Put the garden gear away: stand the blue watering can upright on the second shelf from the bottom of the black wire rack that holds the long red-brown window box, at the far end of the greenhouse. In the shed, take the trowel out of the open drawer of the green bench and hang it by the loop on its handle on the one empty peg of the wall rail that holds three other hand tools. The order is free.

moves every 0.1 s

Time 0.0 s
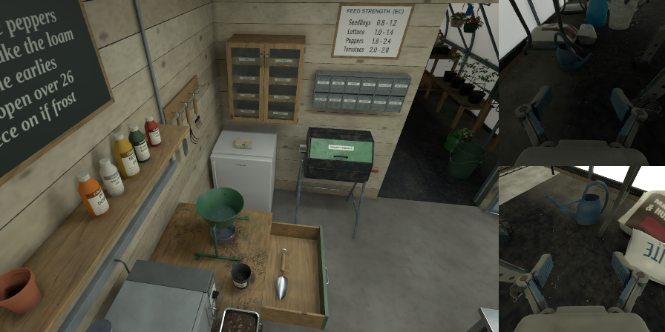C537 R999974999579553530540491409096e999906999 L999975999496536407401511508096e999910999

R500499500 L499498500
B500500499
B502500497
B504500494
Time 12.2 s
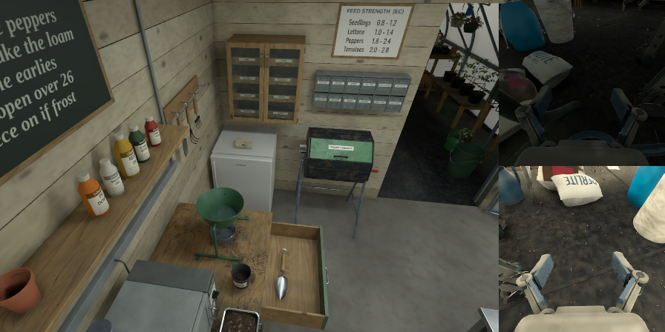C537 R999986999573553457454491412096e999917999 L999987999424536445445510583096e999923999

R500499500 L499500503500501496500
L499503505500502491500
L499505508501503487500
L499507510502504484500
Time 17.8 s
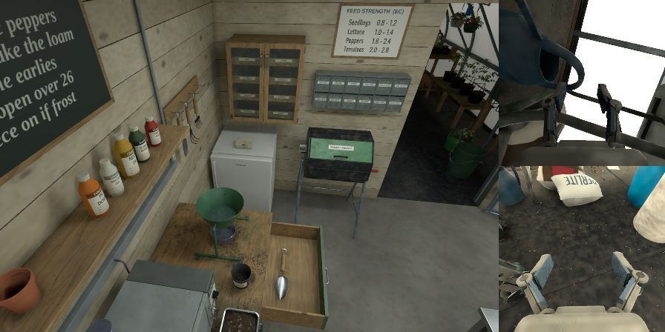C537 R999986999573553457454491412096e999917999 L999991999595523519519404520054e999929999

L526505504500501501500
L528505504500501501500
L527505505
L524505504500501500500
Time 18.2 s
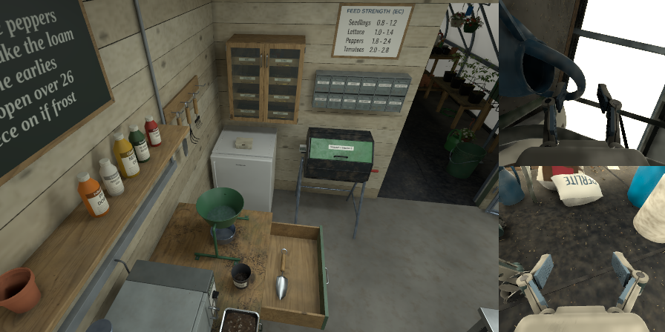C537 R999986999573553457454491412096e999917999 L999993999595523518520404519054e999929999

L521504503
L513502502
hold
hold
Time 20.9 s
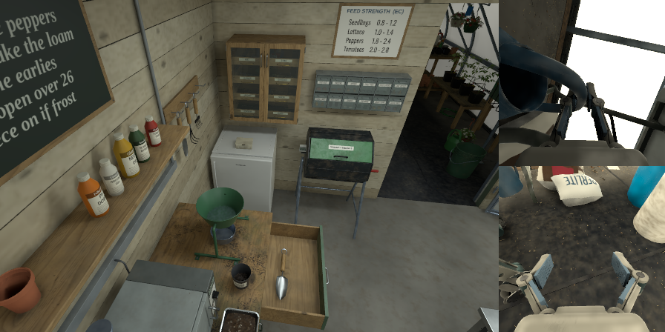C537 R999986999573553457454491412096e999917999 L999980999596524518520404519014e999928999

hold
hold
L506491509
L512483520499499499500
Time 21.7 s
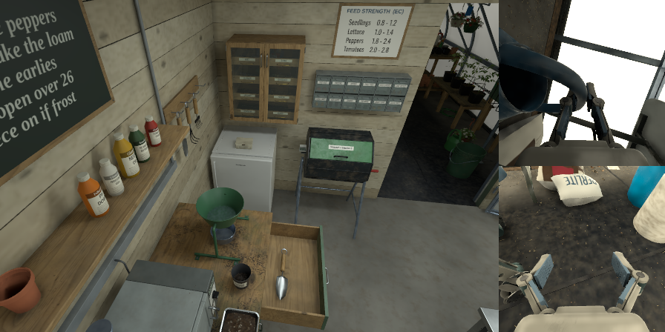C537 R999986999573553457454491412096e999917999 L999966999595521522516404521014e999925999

L523469539500496497500e516486532
L523469540500495497500
L523469540500495497500
L522469539500495498500
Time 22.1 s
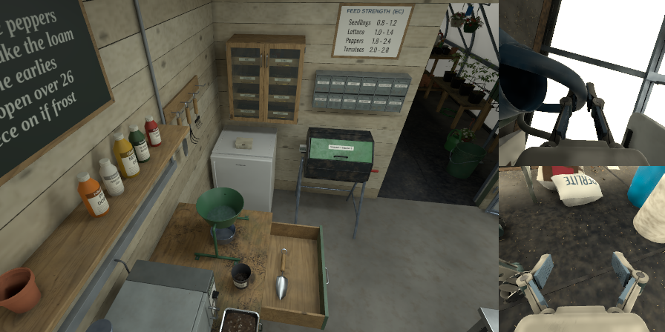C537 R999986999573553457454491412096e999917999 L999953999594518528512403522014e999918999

L522468539501495497500
L521468539501494497500
L521467539501494497500
L521467540501494498500e509479524
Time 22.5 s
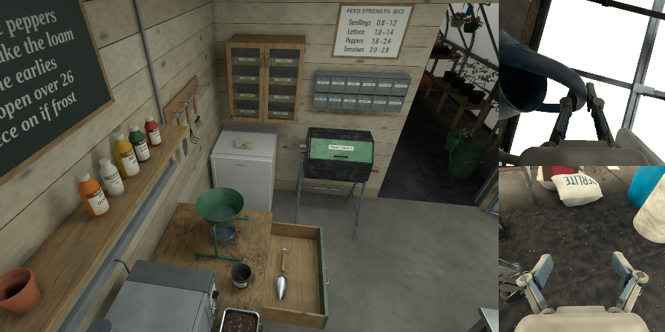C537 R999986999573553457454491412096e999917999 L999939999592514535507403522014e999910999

L521468540502494498500e508478523
L521467539502494498500e506479521
L520467539502493498500e504480519
L520467539502493498500e503481517
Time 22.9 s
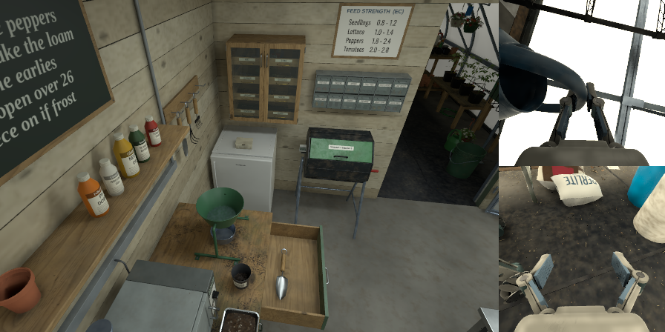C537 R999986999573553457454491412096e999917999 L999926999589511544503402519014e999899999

L520467539502492498500e502482515
L520467539502492498500e502482514
L520466539502492499500e502482513
L519467539502492499500e503482512
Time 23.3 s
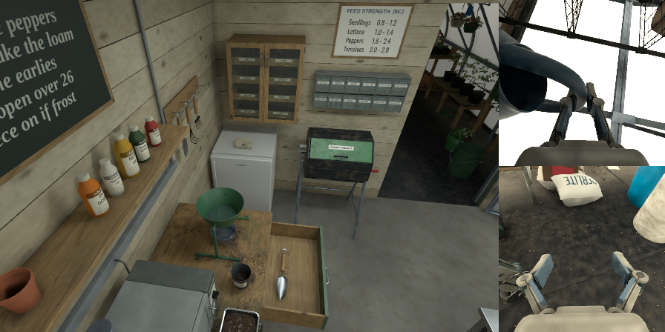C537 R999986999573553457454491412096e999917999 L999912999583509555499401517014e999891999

L519466539502492499500
L519466539502491500500
L518466539502491501500
L518466539502491500500
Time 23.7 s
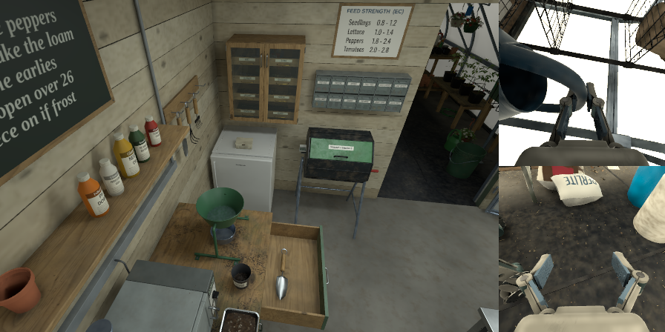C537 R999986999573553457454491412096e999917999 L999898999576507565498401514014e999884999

L517466539501490501500e509485504
L517466539500490502500e510484504
L516465540500490502500e509486503
L516465540499490502500e510486502
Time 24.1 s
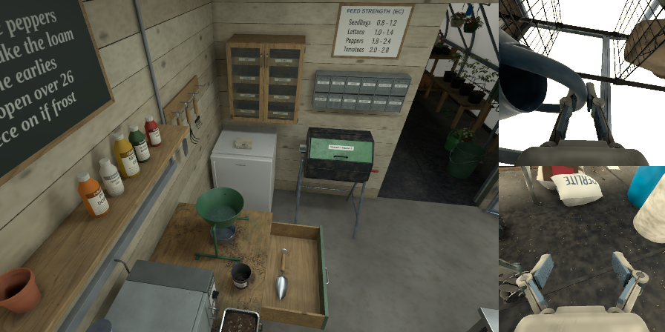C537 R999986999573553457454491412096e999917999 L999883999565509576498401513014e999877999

L515466540498490503500e512485501
L513468538498491504500e512484501
L510473531498492503500
L507480523498494502500
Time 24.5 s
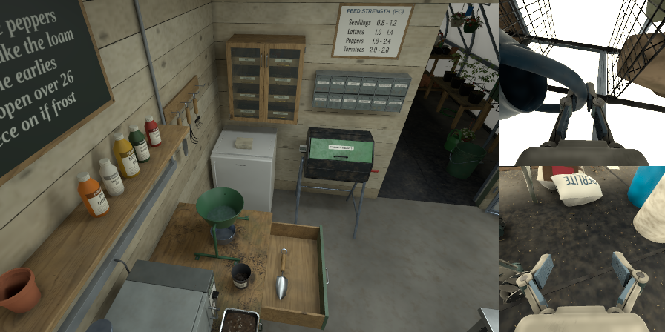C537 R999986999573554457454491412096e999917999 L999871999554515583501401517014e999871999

L504489512499497502500
hold
L499498501
hold
hold
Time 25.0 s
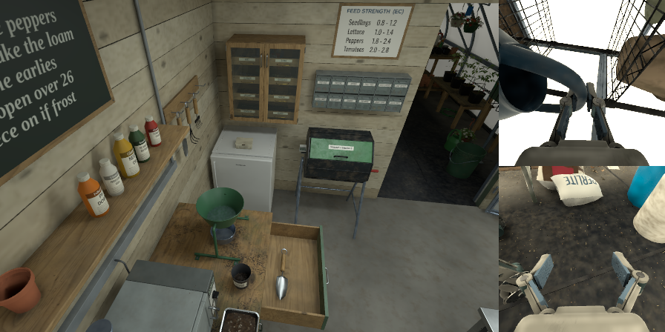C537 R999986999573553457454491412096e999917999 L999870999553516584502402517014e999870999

hold
L500499512
L502499525
L503499535
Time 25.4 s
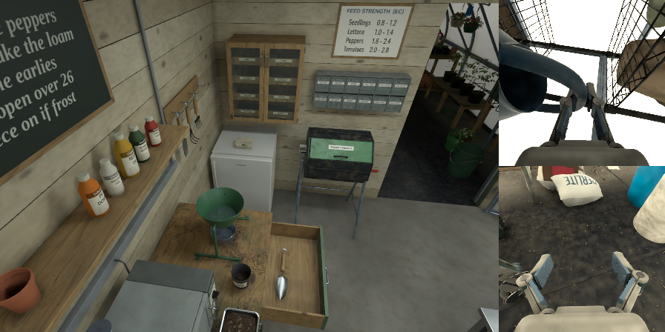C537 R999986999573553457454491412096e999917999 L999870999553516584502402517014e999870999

L503499538
L503500540
L503500540
L503499540e494492505
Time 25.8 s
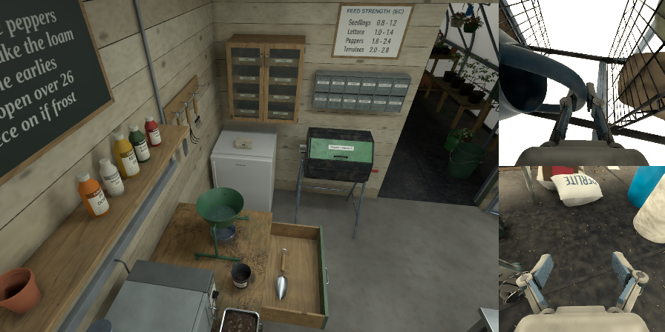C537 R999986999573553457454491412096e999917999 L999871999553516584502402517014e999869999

L503499540
L503499540
L503500539
L502501538
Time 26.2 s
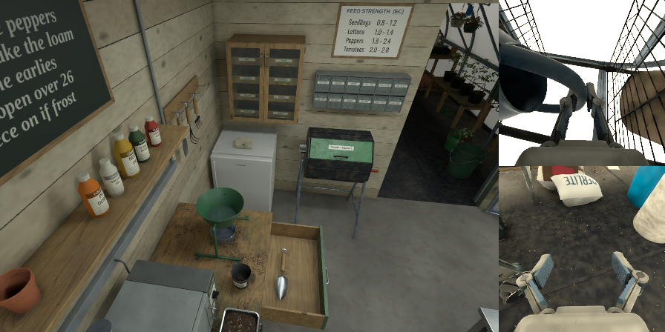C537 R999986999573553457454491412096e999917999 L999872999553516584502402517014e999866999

L502501534
L501504523
L500508510
L500510503
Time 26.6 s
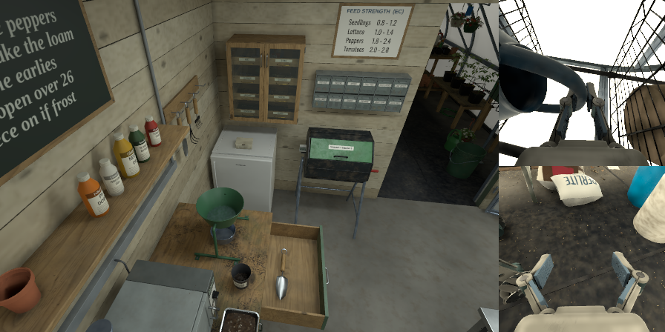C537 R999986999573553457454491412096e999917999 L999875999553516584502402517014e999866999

L500509501500500500534
L500505500
hold
hold
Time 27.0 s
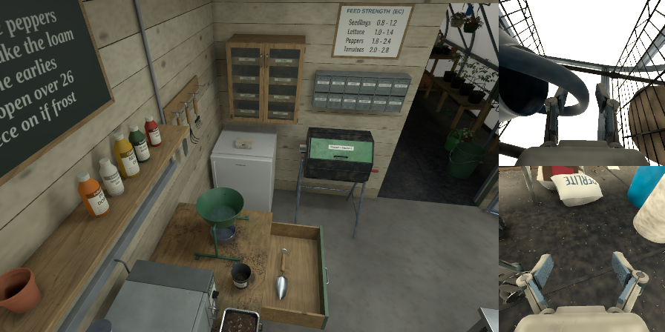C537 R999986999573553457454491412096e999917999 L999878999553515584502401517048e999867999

hold
hold
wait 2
R501499500499500500500 L491496490
R502498500 L484494478
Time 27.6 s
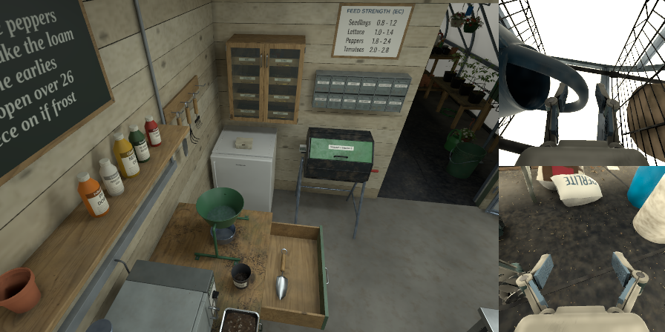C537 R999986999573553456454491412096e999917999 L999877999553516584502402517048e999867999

R502498500500500501500 L479492469
R502498499 L478492464
R503497499499500501500 L478493459
R504497499499500501500 L479495454
